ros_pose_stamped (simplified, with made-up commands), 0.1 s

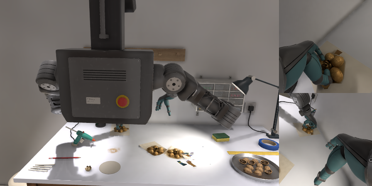R 487 -258 945, 1 0 -100, 76 64 1, 96, tips 15 -12 123, 21 106 124, 4 106 125, -13 107 122. L 610 46 756, 0 0 -100, -98 20 0, 18, tips 17 -23 107, 18 -67 107, 7 -45 63, -10 -44 56. Base. Camera -762 -145 1395, 97 4 -25, 4 -100 2
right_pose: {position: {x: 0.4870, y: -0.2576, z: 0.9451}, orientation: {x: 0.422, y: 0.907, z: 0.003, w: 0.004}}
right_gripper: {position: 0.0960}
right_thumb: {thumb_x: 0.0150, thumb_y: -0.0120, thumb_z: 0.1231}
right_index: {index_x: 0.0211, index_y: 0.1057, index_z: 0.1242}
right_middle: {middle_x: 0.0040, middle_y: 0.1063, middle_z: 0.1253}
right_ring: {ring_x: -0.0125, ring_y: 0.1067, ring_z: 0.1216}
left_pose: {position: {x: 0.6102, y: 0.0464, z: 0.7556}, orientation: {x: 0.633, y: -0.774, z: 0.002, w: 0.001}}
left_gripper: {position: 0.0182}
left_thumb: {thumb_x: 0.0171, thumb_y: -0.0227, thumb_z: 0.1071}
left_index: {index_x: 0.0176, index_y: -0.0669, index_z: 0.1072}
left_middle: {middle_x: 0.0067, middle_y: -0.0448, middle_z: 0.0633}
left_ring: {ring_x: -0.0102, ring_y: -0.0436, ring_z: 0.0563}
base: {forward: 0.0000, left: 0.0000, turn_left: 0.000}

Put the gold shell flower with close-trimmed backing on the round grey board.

right_pose: {position: {x: 0.4868, y: -0.2577, z: 0.9450}, orientation: {x: 0.422, y: 0.907, z: 0.003, w: 0.004}}
right_thumb: {thumb_x: 0.0149, thumb_y: -0.0120, thumb_z: 0.1231}
left_pose: {position: {x: 0.6057, y: 0.0463, z: 0.7747}, orientation: {x: 0.633, y: -0.774, z: 0.001, w: 0.001}}
left_gripper: {position: 0.0034}
left_thumb: {thumb_x: 0.0169, thumb_y: -0.0270, thumb_z: 0.1049}
left_index: {index_x: 0.0189, index_y: -0.0587, index_z: 0.1043}
left_middle: {middle_x: 0.0067, middle_y: -0.0449, middle_z: 0.0632}
left_ring: {ring_x: -0.0102, ring_y: -0.0436, ring_z: 0.0562}
